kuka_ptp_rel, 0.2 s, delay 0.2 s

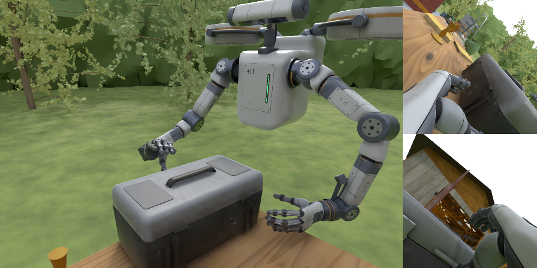R joints 22 22 -16 54 140 -80 -118, 474 -81 175, 35 88 -32, 2 33 94, 76, tips 15 1 125, 21 93 125, 4 92 125, -12 93 122, -28 94 107. L joints 28 62 -113 76 70 79 83, 318 233 88, 35 -94 1, -94 -35 1, 96, tips 15 9 124, 21 -102 125, 4 -102 125, -13 -103 122, -28 -100 105. Torso joints 603. Camera 950 556 508, -68 -68 -28, -71 70 1

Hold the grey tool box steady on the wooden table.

R: PTP_REL {A1 1.78, A2 -3.34, A3 -0.68, A4 -4.19, A5 -1.40, A6 0.14, A7 -2.54}
R: GRIP(76.4)
L: PTP_REL {A1 0.21, A2 -1.84, A3 1.17, A4 1.32, A5 1.06, A6 -2.38, A7 -2.45}
L: GRIP(79.5)
L: SET_thumb({thumb_x 0.1, thumb_y -4.1, thumb_z 0.4})
L: SET_index({index_x -0.1, index_y 4.2, index_z 0.3})
L: SET_middle({middle_x 0.0, middle_y 3.9, middle_z 0.0})
L: SET_ring({ring_x 0.0, ring_y 4.0, ring_z 0.0})
L: SET_little({little_x 0.0, little_y 3.2, little_z 1.6})
